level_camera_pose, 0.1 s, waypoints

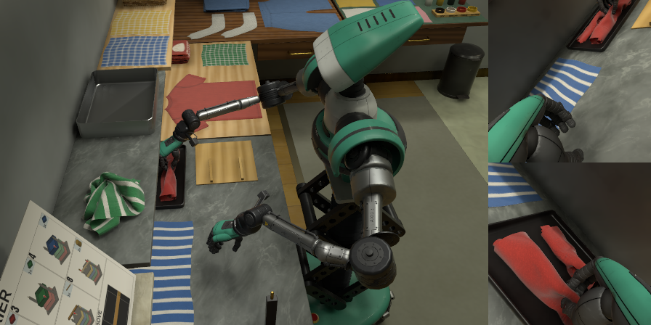R -291 1169 1290, 0 100 0, -94 0 -35, 0, tips 16 43 122, 21 57 125, 4 56 124, -13 54 122, -28 56 110. L -55 1099 857, 2 100 0, 93 -1 -36, 33, tips 14 -23 125, 21 -71 125, 4 -71 125, -13 -71 122, -28 -73 109. Base. Camera 1210, 0 66 75, 100 0 0
R427792573500600500406500465000t500500500i500500500m500500500r500500500l500500500 L486775464502600500593499464033t500500500i500500500m500500500r500500500l500500500 B500500500

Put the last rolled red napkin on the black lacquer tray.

R426795572503600502406503466000t500508497i500493498
